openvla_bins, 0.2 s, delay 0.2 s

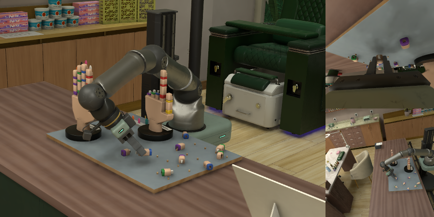R -67 124 1629, 61 71 36, -25 -25 93, 18. Base. Camera 670, 3 -95 -30

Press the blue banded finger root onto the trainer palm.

120 112 129 106 108 131 1 128 128 128
